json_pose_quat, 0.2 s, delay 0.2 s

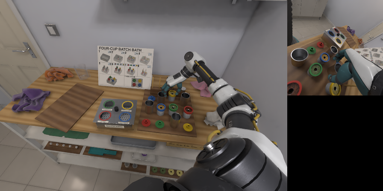R 410 -527 147, 3 4 -100, 50 86 4, 54, tips 15 12 124, 24 81 125, 6 81 125, -10 40 66, -21 39 60. Base. Head -37 45. Camera 56 -56 695, 57 -43 -71, -60 -80 0
{"arm": {"position": [0.410, -0.527, 0.147], "rotation": [0.007, 0.261, 0.965, 0.021], "gripper": 0.054, "thumb": [0.015, 0.012, 0.124], "index": [0.024, 0.081, 0.125], "middle": [0.006, 0.081, 0.125], "ring": [-0.010, 0.040, 0.066], "little": [-0.021, 0.039, 0.060]}, "base": [0.000, 0.000, 0.000], "head": [-0.648, 0.779]}

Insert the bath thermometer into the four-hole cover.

{"arm": {"position": [0.416, -0.564, 0.159], "rotation": [0.007, 0.411, 0.912, 0.017], "middle": [0.006, 0.082, 0.125], "little": [-0.022, 0.039, 0.060]}}
